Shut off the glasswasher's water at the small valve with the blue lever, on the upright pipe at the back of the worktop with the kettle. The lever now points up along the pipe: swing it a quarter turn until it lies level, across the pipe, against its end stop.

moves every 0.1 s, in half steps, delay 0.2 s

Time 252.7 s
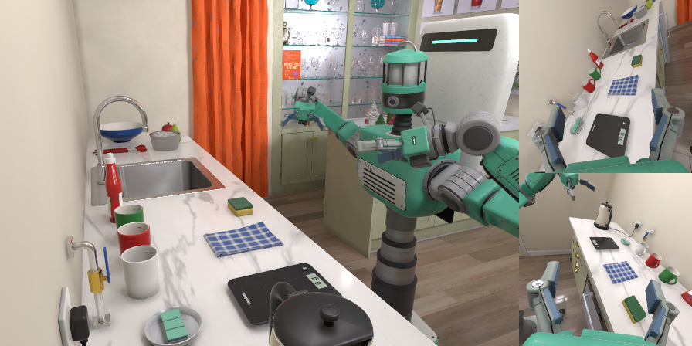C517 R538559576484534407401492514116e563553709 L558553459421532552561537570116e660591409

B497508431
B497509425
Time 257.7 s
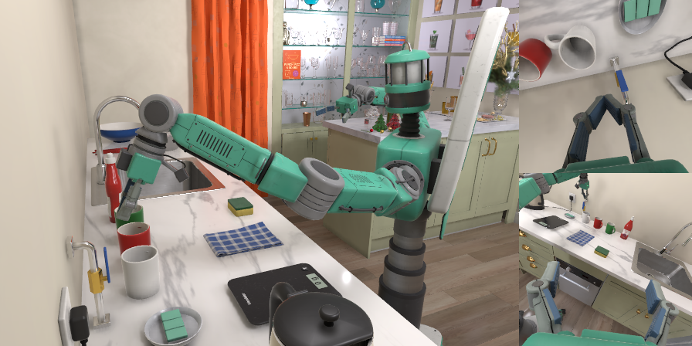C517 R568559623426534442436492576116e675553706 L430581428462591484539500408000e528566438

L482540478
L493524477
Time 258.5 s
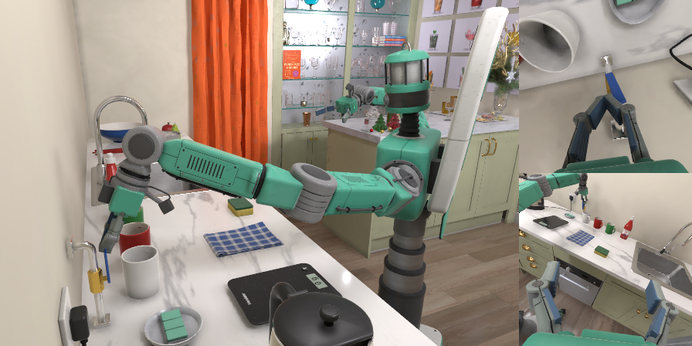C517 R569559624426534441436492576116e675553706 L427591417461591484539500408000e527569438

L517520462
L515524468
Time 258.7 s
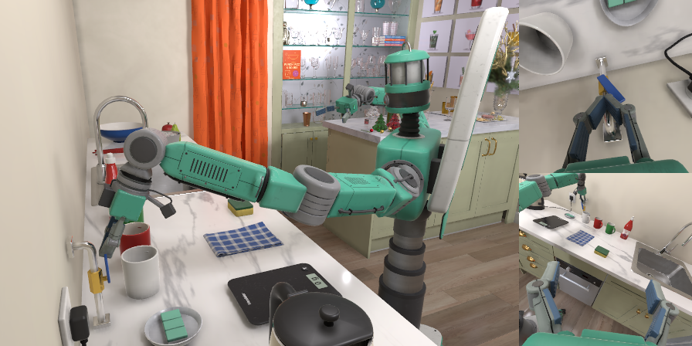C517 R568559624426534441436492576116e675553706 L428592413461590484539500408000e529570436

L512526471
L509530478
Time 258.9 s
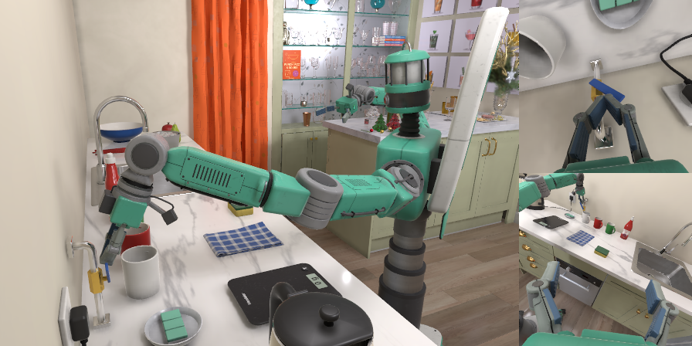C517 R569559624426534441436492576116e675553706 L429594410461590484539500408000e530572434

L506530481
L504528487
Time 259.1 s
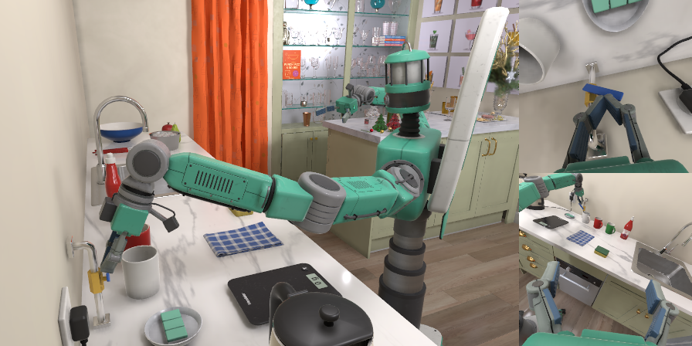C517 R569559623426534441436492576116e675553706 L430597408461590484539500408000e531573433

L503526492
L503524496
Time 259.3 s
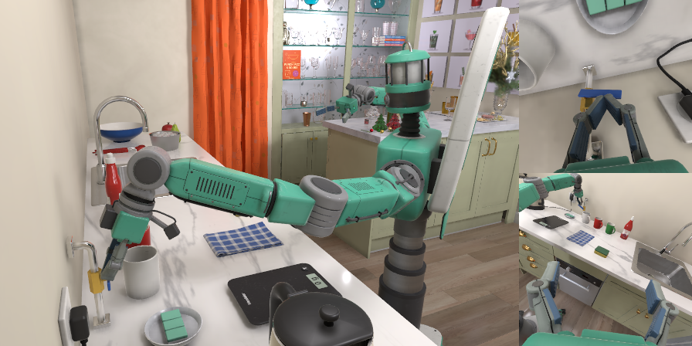C517 R569559623426534441436492576116e675553706 L431600407461591484539500408000e531574432

L501522497
hold
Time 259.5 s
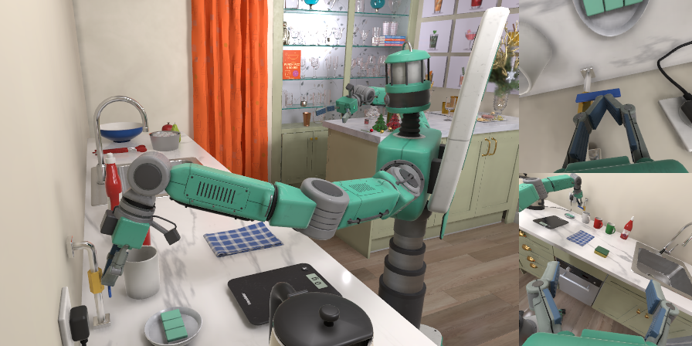C517 R569559623426534441436492576116e675553706 L431602406461590483539500408000e532575431

L501516497
hold
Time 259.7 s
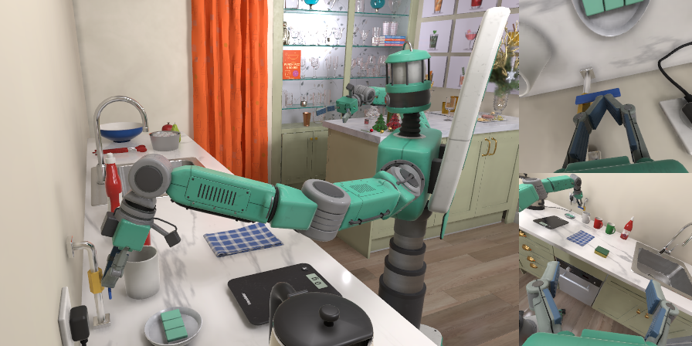C517 R569559624426534441436492576116e675553706 L431602406460590483539500408000e532576431

hold
L513496503501498497540
L527472509501498497540
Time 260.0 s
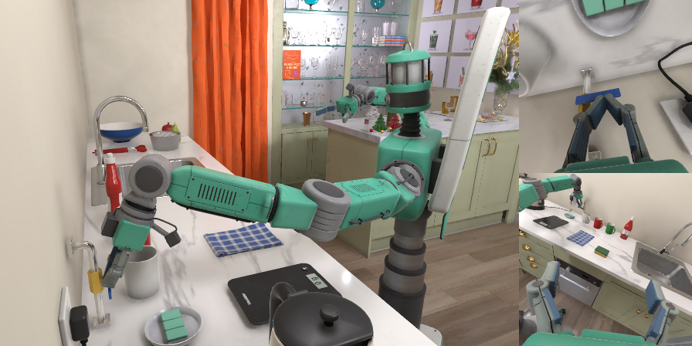C517 R569559624426534441436492576116e675553706 L431602406460590483539500408000e532576431

L542446517501500497540
L557424525501502497540
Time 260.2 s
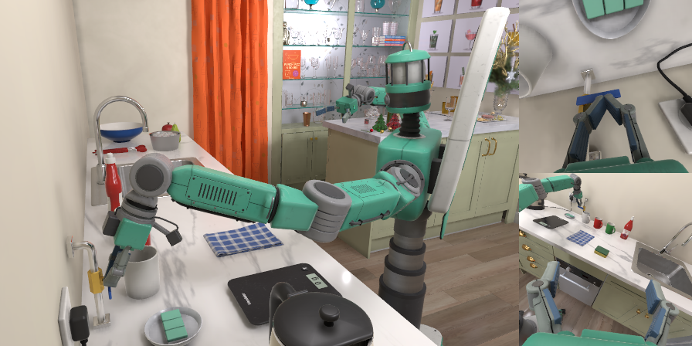C517 R568559623426534441436492576116e675553706 L433600407461591483540500408005e534576429

L567420531503500496540
L572424531503500496540
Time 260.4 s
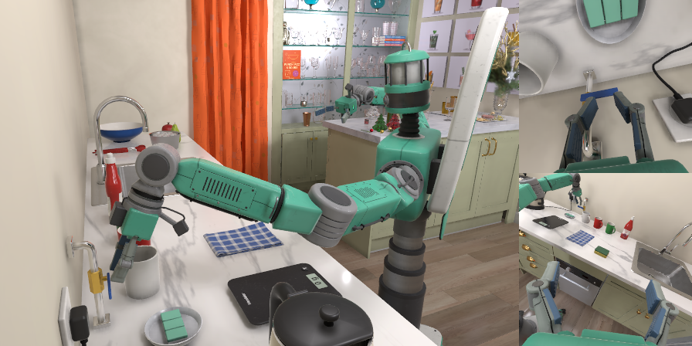C517 R568559623426534442436492576116e675553706 L438593409462591484539500408045e536577427

L574432532502500495540
L574440530502500495540
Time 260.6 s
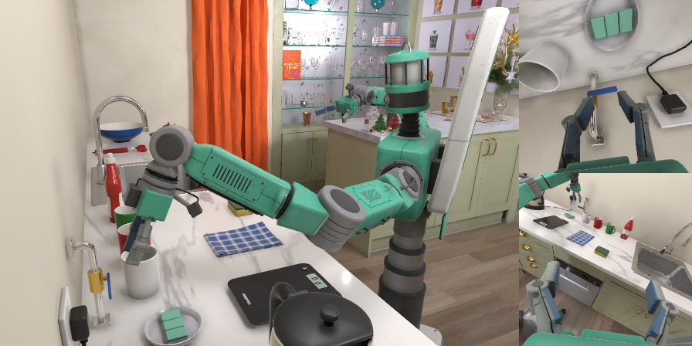C517 R568559623426534441436492576116e675554706 L445586412463591484539500408040e539578425

L563452526500500496540
L548464520501500497538
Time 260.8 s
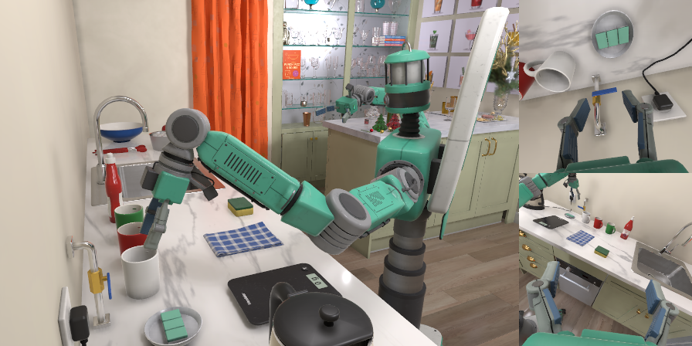C517 R568559623426534441436492576116e675554706 L453580416464592485539500408079e541579423

L527480513
hold
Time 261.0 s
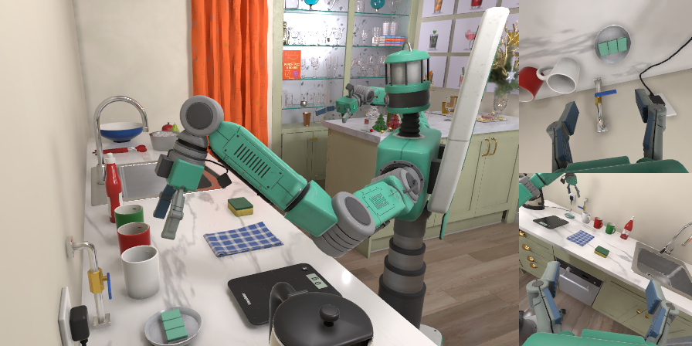C517 R568559623426534441436492576116e675553706 L458576418464592485539500408080e542580422

L503496501
hold
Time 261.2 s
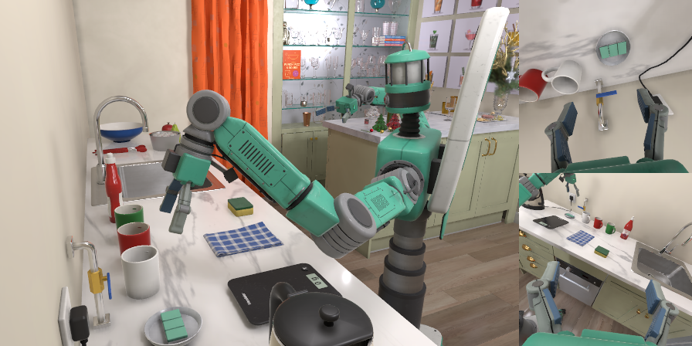C517 R568559623426534441436492576116e675553706 L459575418465592485539500408113e542580422

hold
hold
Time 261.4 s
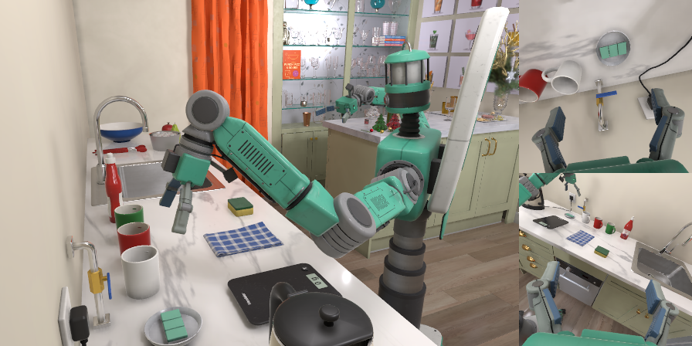C517 R568559623426534442436492576116e675553706 L459575418465592485539500408116e542580422

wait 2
L504492503
L505492504
hold
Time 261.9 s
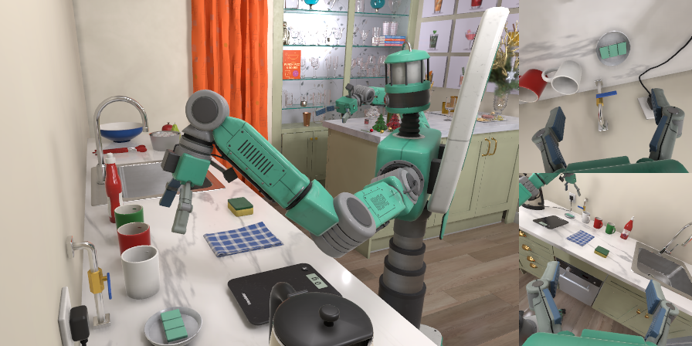C517 R568559623426534442436492576116e675553706 L459575418465593485539500408116e542579422

hold
hold
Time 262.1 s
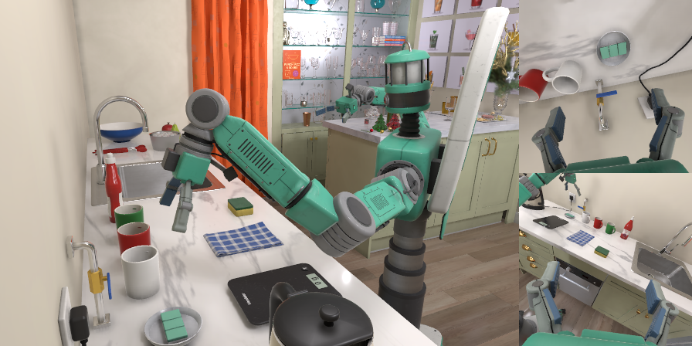C517 R568559623426534442436492576116e675553706 L459575419465592485539500408116e542579422

hold
hold
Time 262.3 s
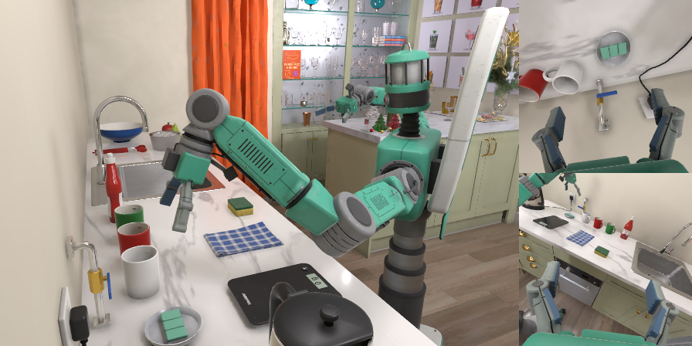C517 R568559623426534442436492576116e675553706 L459575419465592485539500408116e542579422

hold
hold
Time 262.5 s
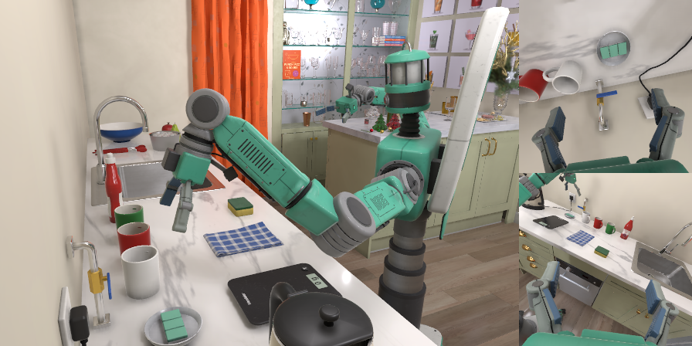C517 R568559623426534442436492576116e675553706 L459575419465592485539500408116e542579422

hold
hold
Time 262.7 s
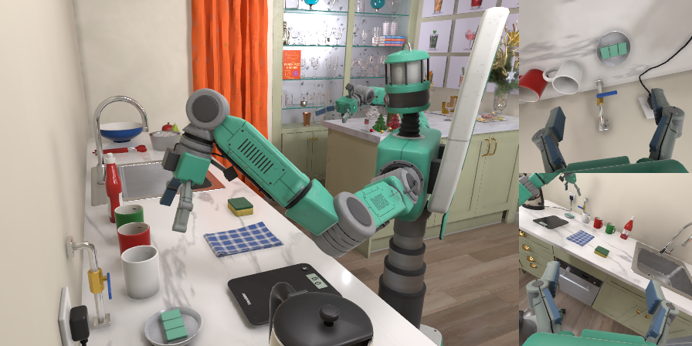C517 R568559623426534442436492576116e675553706 L459575419465592485539500408116e542579422

hold
hold
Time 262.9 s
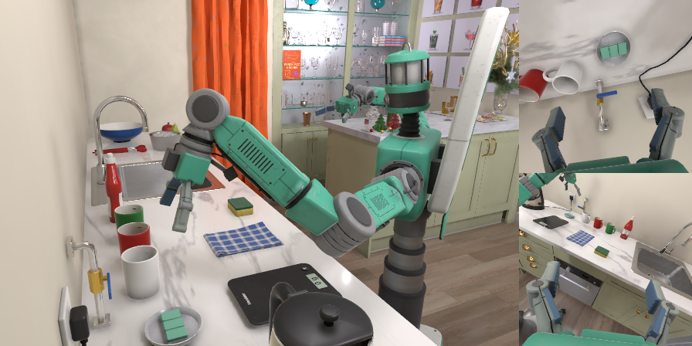C517 R568559623426534442436492576116e675553706 L459575419465592485539500408116e542579422

done
